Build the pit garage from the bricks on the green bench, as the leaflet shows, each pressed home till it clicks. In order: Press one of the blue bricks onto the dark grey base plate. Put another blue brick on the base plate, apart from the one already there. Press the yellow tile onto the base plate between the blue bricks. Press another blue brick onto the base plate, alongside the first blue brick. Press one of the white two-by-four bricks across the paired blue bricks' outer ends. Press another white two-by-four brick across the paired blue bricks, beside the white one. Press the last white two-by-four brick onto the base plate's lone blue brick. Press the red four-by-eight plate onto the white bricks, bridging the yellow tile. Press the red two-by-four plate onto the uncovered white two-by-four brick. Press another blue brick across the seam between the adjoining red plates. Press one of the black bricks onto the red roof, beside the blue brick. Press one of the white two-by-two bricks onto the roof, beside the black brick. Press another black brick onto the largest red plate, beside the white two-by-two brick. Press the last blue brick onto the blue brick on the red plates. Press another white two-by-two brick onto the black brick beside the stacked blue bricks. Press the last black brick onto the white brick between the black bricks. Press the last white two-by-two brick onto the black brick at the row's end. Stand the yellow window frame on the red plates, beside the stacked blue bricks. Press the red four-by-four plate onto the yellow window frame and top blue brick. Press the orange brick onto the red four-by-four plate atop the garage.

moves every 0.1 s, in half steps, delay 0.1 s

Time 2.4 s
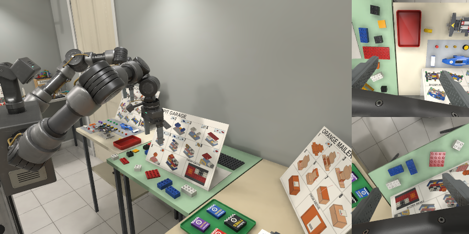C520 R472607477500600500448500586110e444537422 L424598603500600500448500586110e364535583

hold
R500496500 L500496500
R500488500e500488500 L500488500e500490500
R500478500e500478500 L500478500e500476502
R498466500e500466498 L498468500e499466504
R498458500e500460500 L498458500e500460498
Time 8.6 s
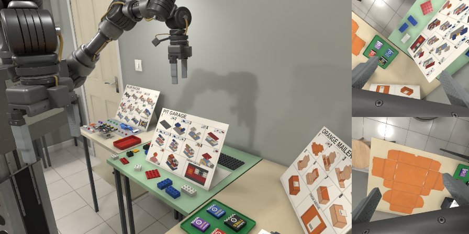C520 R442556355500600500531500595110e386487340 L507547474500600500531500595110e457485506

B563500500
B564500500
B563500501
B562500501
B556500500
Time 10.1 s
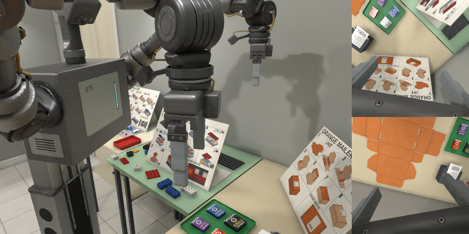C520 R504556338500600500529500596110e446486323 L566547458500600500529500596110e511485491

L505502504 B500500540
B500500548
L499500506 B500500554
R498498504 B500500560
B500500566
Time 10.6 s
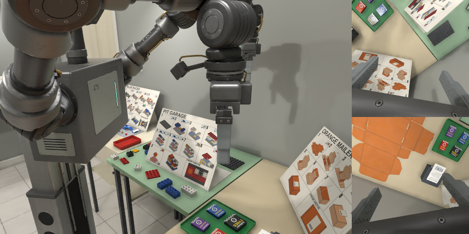C520 R523557358500600500512500599110e470486333 L562548487500600500512500599110e501485511

B500500571
R501500502 L501500502 B500500575
B500500577
B500500579
B500500580
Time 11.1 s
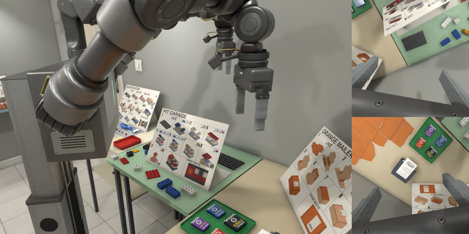C520 R545557394500600500484500599110e501486356 L546548529500600500484500599110e480485536

B500500581
B500500578
B500500577
B500500573
B500500569
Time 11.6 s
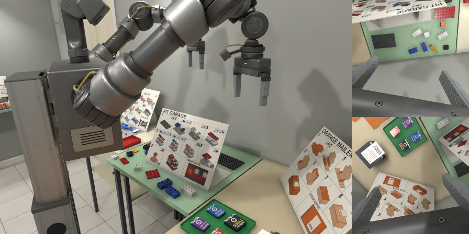C520 R555557439500600500455500589110e524486389 L516548568500600500455500589110e452485554

B500500564
B500500558
B500500552
L501500498 B500500544
B500500536
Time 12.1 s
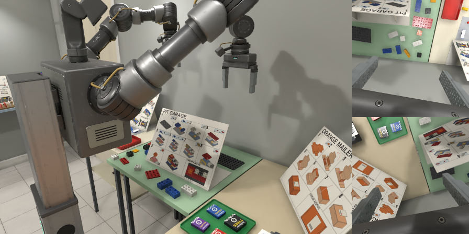C520 R554556472500600500436500577110e535486415 L487548589500600500436500577110e429485561

R501500496 L501500496 B500500527
B500500518
R501500494 L503498497 B500500509
L503498497
hold
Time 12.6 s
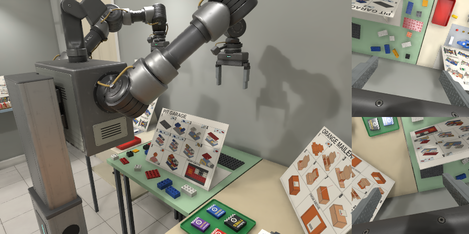C520 R551556483500600500430500572110e537487423 L477548595500600500430500572110e423485562

hold
hold
hold
E503502
E521514
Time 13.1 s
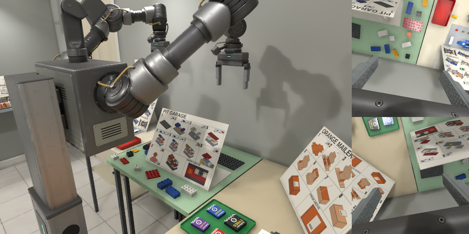C520 R552556483500600500430500572110e537487422 L477548595500600500430500572110e423485562

E547533
E569548
E571550
E551535
hold
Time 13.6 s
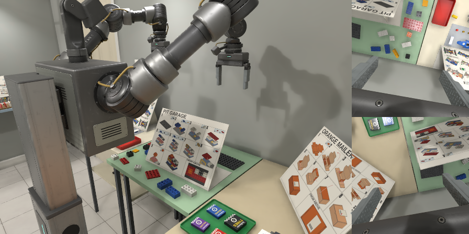C520 R552557482500600500431500572110e537487422 L477547595500600500431500572110e423485562

hold
hold
hold
hold
hold
R482516502500490500460e496494496 L487522493500512500460e465494522
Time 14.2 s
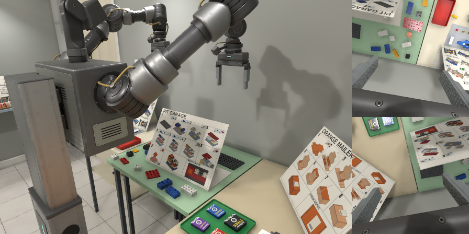C520 R552556482500600500431500572110e537487422 L477547595500600500431500572110e423485562

R460536504500478500460e503504494 L473550485500524500460e436490544
R441556507500470500460 L460576478499536499460e425502558
R432574510500464500460 L454594475499542499500
R429588510500460500462 L454608473499546499460
R432592510500460500500 L456612471499546499461
